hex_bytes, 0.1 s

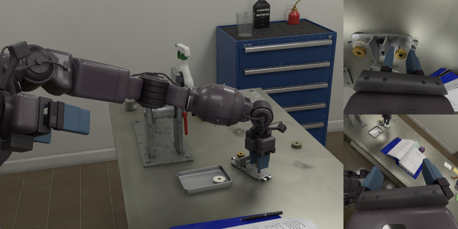R -190 300 656, 65 48 58, 76 -38 -53, 94. L 253 747 1291, 0 100 0, 42 0 -91, 31. Camera 800, -2 40 92, 100 4 0

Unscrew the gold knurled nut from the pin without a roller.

800800800800800800000802804808800800800D26
